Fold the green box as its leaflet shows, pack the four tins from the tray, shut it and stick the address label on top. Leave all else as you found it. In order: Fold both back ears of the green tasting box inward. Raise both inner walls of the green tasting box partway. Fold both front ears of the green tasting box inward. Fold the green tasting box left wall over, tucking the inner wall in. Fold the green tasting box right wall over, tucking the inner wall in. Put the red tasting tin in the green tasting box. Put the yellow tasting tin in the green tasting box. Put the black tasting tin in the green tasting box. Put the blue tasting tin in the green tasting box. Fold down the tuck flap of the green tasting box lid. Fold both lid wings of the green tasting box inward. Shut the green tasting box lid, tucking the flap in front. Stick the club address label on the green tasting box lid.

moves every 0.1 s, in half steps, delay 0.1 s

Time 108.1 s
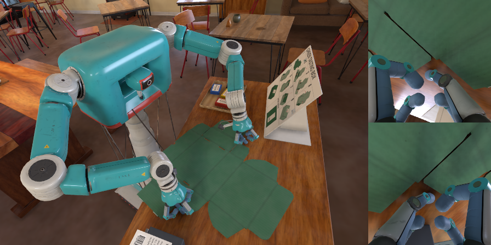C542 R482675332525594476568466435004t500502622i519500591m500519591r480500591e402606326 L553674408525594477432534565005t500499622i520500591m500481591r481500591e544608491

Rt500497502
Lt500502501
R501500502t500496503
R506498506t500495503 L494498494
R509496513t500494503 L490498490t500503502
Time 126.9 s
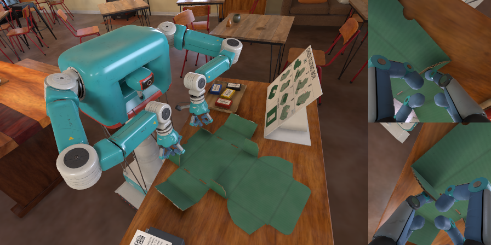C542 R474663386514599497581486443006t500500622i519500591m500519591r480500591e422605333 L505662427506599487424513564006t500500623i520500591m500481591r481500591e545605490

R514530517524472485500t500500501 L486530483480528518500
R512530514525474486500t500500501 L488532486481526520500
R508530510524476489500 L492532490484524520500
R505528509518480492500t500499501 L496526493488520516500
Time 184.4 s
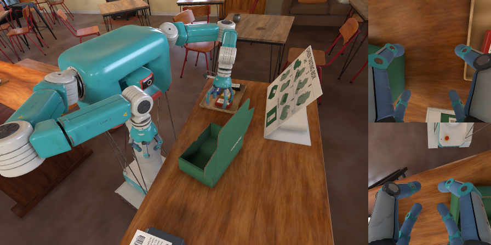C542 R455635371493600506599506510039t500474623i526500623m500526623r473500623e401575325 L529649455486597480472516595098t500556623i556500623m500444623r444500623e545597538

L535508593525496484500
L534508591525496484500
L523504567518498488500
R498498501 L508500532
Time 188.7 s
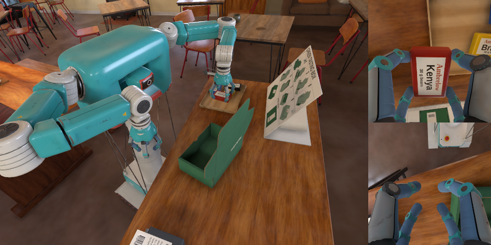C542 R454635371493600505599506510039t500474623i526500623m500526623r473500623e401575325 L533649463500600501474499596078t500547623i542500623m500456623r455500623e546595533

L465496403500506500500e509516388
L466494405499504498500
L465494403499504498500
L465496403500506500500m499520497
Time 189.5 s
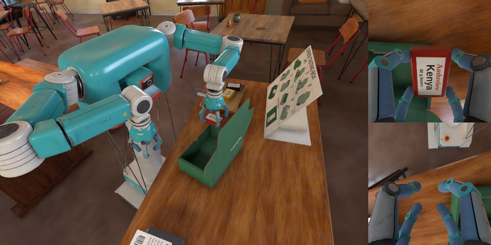C542 R455635371493600505599506510039t500474623i526500623m500526623r473500623e401575325 L518648419499600502481498598078t500547623i542500623m500456623r455500623e544600485

L465496403m498520496
L466494405498504501500m498520496
L466494405498506501500m498520496
L470508416499506498500m498520496
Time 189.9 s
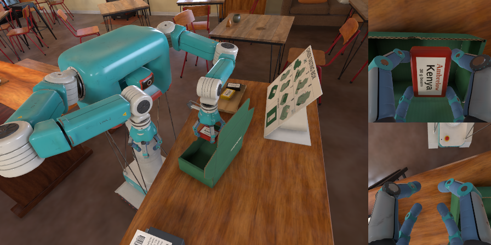C542 R455635371493600505599506510039t500474623i526500623m500526623r473500623e401575325 L511647397500600502485498599078t500547623i542500623m500456623r455500623e533599465

L477532437m498520496
L487558464m498520496
L495582487m498520496
L498584501m497520496e488538500
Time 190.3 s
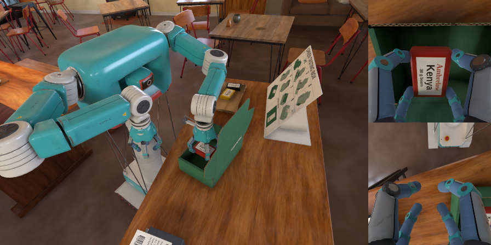C542 R454635371493600505599506510039t500474623i526500623m500526623r473500623e401575325 L506654383500600502487498599078t500547623i542500623m500456623r455500623e521601453

L497564504m497520496
L499540503m497519496
L499524503m497519496
L499512503m497519496
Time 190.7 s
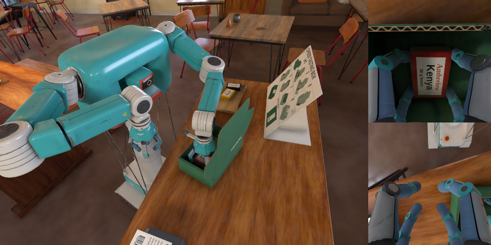C542 R454635371493600505599506510039t500474623i526500623m500526623r473500623e401575325 L506669383500600501487499599078t500547623i542500623m500456623r455500623e519608453

Lm497519497
Lm497519497
Lm497519497
L498502501m497519497
Lt500495500i491500499m498510499r511500499
L498500501t500499500i499500500m500501500r500500501
L498498501t500501500i501500500m500499500r499500500
L500496500t500503500i503500500m500498500r498500500
L500472500t500504500i504500500m500497500r497500500
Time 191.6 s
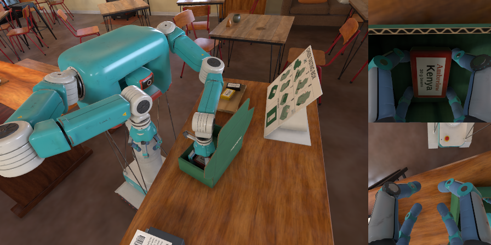C542 R454635371493600505599506510039t500474623i526500623m500526623r473500623e401575325 L506671383500600501487499599081t500549623i544500623m500455623r453500623e519609453

L500430500t500508500i511500500m500491500r492500500
L496402502t500507500i511500500m500489500r491500500
L489396506t500503500i508500500m500493500r494500500
L496418530i503500500
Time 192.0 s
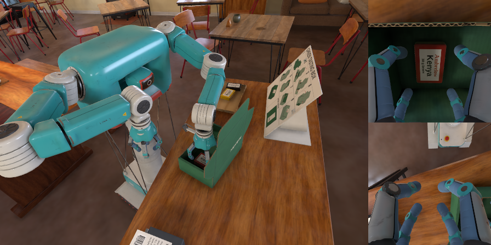C542 R455634371493600505599506510039t500474623i526500623m500526623r473500623e401575325 L506658383500600501487499599096t500556623i553500623m500447623r446500624e521603453

L515460565
L531490588e567502572
L536500594501498502500
L534502595
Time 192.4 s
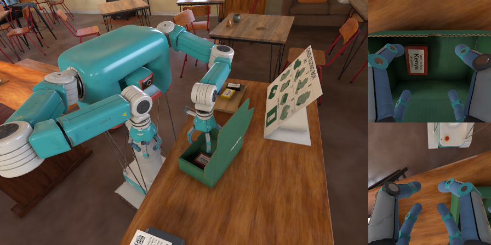C542 R455635371493600506599506510039t500474623i526500623m500526623r473500623e401575325 L509648395500600501487499599099t500556623i556500623m500444623r444500624e532599463

L534500595500498500500
L534500595500498500500
L534500595
L534500595501498502500
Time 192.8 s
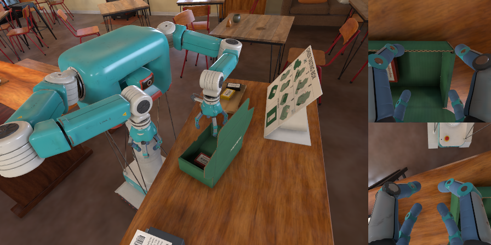C542 R455634371493600506599506510039t500474623i526500623m500526623r473500623e401575325 L516649416500600501486500599099t500556623i556500623m500444623r444500624e543601482

L534500595
L534500595500498500500
L534500595
L534500595502498499500
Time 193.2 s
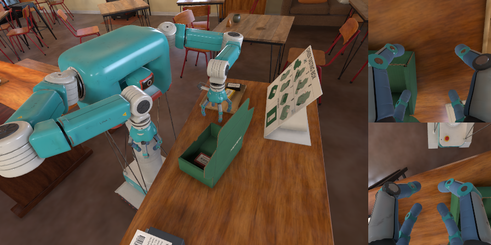C542 R455635371493600506599506510039t500474623i526500623m500526623r473500623e401575325 L524649437500600500484500599099t500556623i556500623m500444623r444500624e548601504

L534502595e497476607
L536502594500498500500
L537500596500498500500
L534500595500498500500
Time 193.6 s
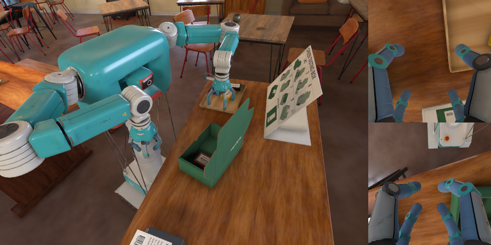C542 R454634371493600506599506510039t500474623i526500623m500526623r473500623e401575325 L532650458500600501483499599099t500556623i556500623m500444623r444500624e547596528

L534500595
L535500597502498499500
L535500597
L534500595500498500500
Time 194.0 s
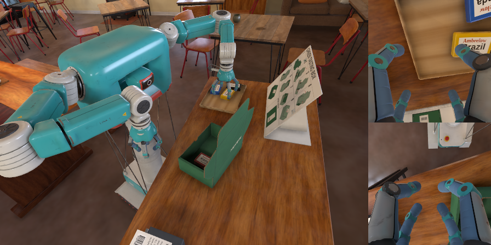C542 R454635371493600506599506510039t500474623i526500623m500526623r473500623e401575325 L540651479500600501481499598099t500556623i556500623m500444623r444500624e539587550

L534500595
L527500574500498500500
L513498536
hold
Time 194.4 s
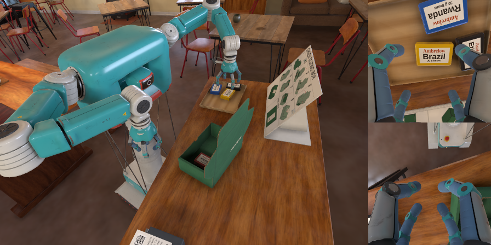C542 R454634371493600505599506510039t500474623i526500623m500526623r473500623e401575325 L546651498500600501480499598099t500556623i556500623m500444623r444500624e528576564

hold
hold
L498540501
L499578503
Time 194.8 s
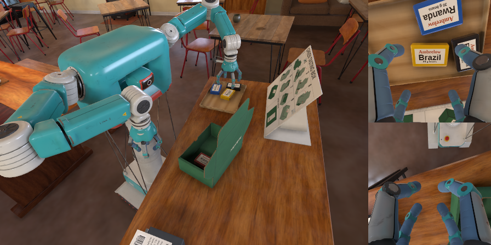C542 R454635371493600505599506510039t500474623i526500623m500526623r473500623e401575325 L547651499500600501480499598099t500556623i556500623m500444623r444500624e528575564

L499576503
L498556501
R498498501 L498536501
L498524501
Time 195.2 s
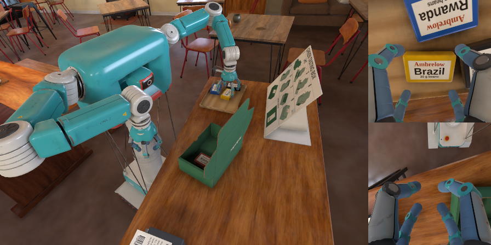C542 R454635371493600505599506510039t500474623i526500623m500526623r473500623e401575325 L547667499500600501480499598099t500556623i556500623m500444623r444500624e531584563

L498512501
hold
hold
hold
hold
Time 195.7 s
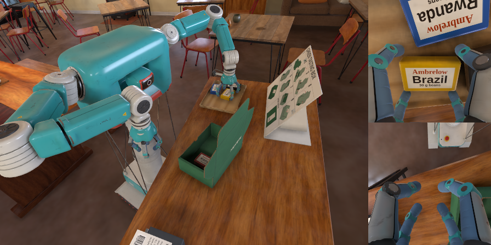C542 R455635371493600505599506510039t500474623i526500623m500526623r473500623e401575325 L547670499500600501480499598099t500556623i556500623m500444623r444500624e531586562

Lt500490500i491500500m500508500r507500500
Lt500486500i488500500m500512500r511500500
Li488500500m500512500r511500500
Li495500500m500510500r511500500
Lt500506500i497500500m500503500r503500500
